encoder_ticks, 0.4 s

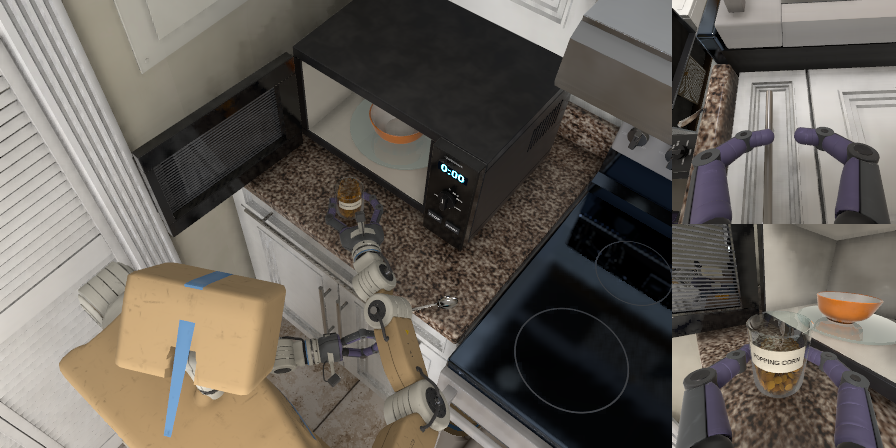R joints 53 -9 -63 62 -4 -16 132, 552 200 991, 61 78 -16, 79 -61 0, 56, tips 0 -42 146, 0 31 146. L joints 2 7 -45 71 6 23 8, 413 -9 770, 77 -64 0, 0 0 -100, 20, tips 0 19 130, 0 -18 130. Torso joints 479. Camera -85 -377 2183, 39 39 -83, 66 -75 -4
2652,1941,1329,2751,1998,1870,3545,56,0,-42,146,0,31,146,2075,2126,1537,2857,2111,2307,2134,20,0,19,130,0,-18,130,479

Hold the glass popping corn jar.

2650,1941,1331,2749,1994,1871,3548,41,0,-21,143,0,2,138,2065,2120,1554,2859,2092,2303,2121,20,0,19,130,0,-17,130,521
